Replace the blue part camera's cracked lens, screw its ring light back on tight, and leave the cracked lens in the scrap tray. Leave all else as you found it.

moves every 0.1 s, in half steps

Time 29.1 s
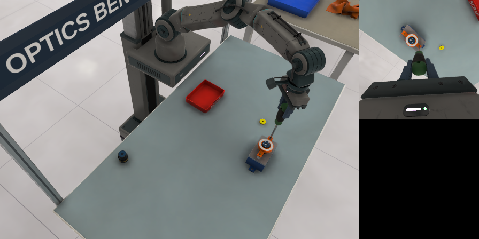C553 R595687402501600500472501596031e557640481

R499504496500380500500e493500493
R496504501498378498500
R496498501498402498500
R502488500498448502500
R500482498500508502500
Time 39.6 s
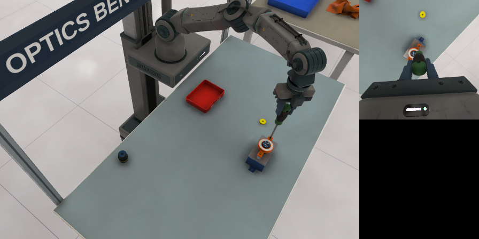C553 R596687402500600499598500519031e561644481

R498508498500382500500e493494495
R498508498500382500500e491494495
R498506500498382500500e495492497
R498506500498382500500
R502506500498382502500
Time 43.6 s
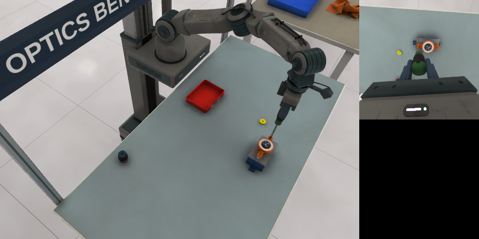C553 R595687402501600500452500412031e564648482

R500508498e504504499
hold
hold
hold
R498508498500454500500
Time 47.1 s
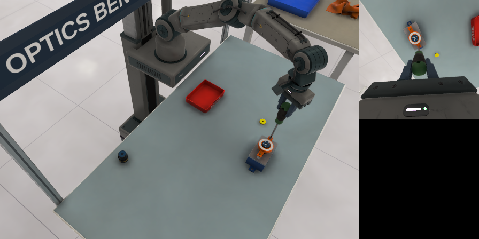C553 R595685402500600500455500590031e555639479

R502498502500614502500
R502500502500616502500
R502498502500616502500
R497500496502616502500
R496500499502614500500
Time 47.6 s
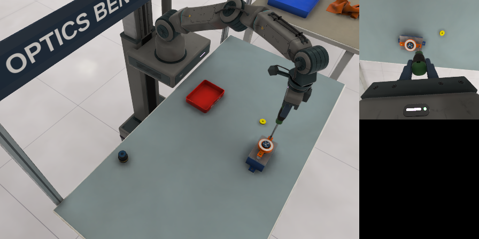C553 R596685401500600500551500586031e558642479

R496500501500614500500e513506506
R500498500500616502500
R500500502500616502500
R500500500500616502500
R496498501500614500500
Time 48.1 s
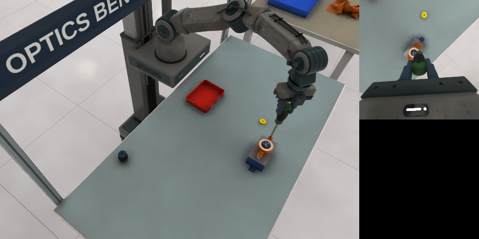C553 R595685401500600500600500504031e560643480

R498500500502614500500
R500500498502616502500e508514501
R500500502500616502500
R502500500500614502500
R498500502500614500500
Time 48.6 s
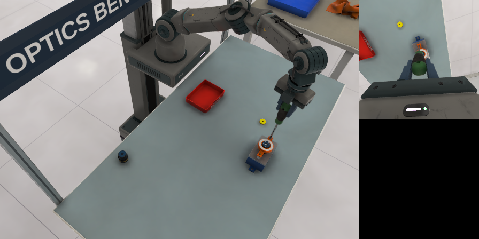C553 R595685402500600500558500418031e562645481

R500498500500616502500
R502498502500616502500e506512501
R502500502500614502500
R498502500500608500500
R498508500500572500500
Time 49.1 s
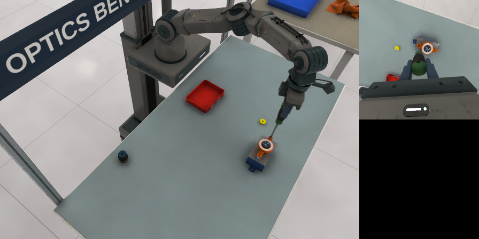C553 R595685402500600500464500407031e563647481

R498516502
R498516500
hold
hold
hold
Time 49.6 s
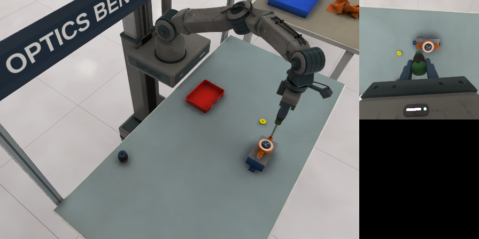C553 R595686402501600500452500412031e564647482

R502508498500456502500e501508496
R497508496500412500500e499504494
R499508496500386500500
R499508496500384500500
R500508500498382500500
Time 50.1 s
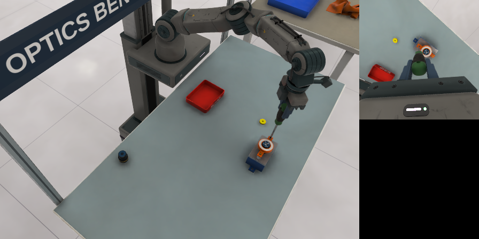C553 R595686402501600500517500401031e563647481

R500508498500382500500
R500508500498382500500
R500508498500382500500e497500496
R500508498500382500500
R502508498500382502500
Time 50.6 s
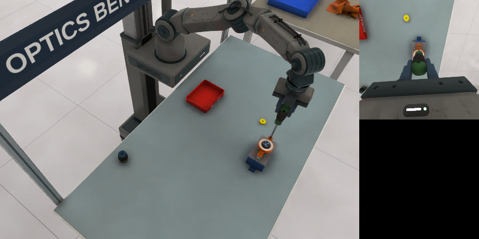C553 R595686402501600500592499461031e561644481

R502508502498382502500
R500508498500384500500
R498508498500384500500
R498508498500382500500e495496497
R498508502498382500500e500492502
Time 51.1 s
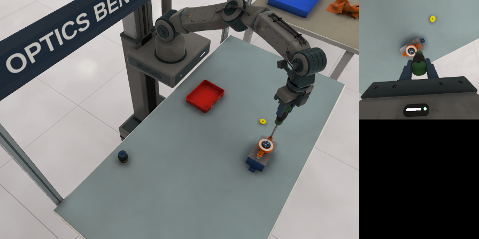C553 R595686402501600500583499556031e559642480

R498508500498382500500e496494501
R502508498500382502500e491496495
R497508496500382500500e491496494
R498508500498382500500
R498508500498382500500
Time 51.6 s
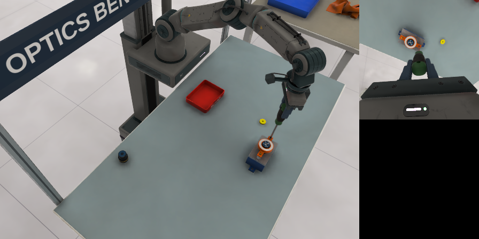C553 R595686402501600500498500600031e557640480

R502508500498382502500
R497506496500384500500
R498506498500384500500
R500506498500390500500e492496499
R498496500498426500500
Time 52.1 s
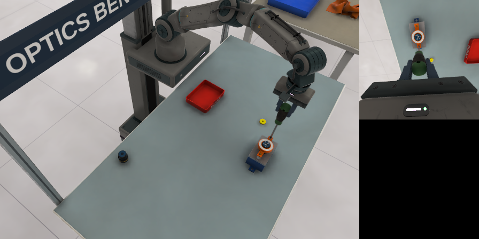C553 R595686402500600500416500554031e554638479

R498488498500474500500
R496486499500536500500
R500492500500584502500
R502498502500610502500
R505500503500614502500e515512503
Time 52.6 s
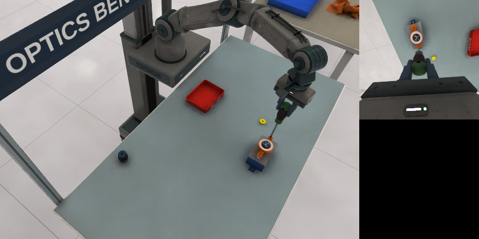C553 R595685402500600500439500579031e555638479

R502498500500614502500
R502500498502614502500
R498500498502614500500
R496500501500616500500
R500498500500616502500e511510506
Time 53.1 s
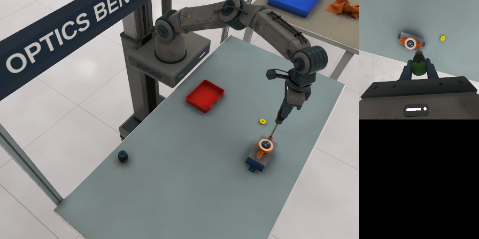C553 R595685402500600500533500595031e557640480

R502498500500616502500
R499502496502614502500
R496500499502614500500
R496498501500616500500
R502498500500616502500e509512505
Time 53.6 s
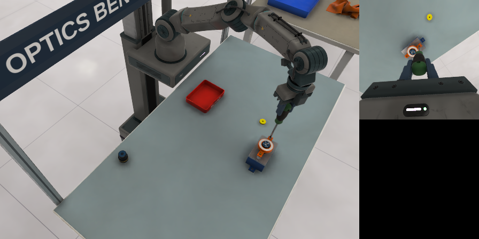C553 R595685401500600500597500524031e559642480

R502498502500616502500
R500502498502614502500
R496500499502614500500
R496500501500616500500e513508502
R500498502500616502500
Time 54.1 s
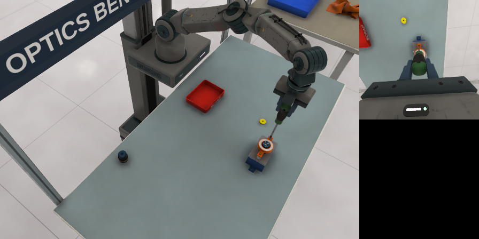C553 R595685401500600500573500431031e561644480

R503500504500616502500
R500500500500614502500
R496500501500614500500
R498498502500614500500
R502500502500608502500e508512499
